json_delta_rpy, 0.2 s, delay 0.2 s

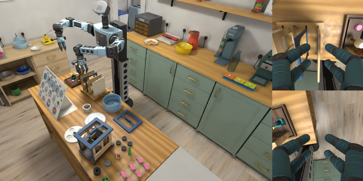R 414 -279 283, 0 -1 -100, -17 -99 1, 27, tips 19 -22 131, 19 22 131, -19 21 131, -19 -21 131. L 435 147 223, 0 3 -100, 8 -100 -3, 27, tips 19 22 131, 19 -22 131, -19 -22 131, -19 22 131. Base. Camera 1015 1425 1100, -55 -55 -63, -73 69 4

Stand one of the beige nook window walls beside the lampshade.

{"right": {"grip": 0.25}, "left": {"position": {"x": 0.2, "y": -1.1, "z": -13.5}, "rotation": {"roll": 0.3, "pitch": 0.1, "yaw": 0.0}, "grip": 0.25}}
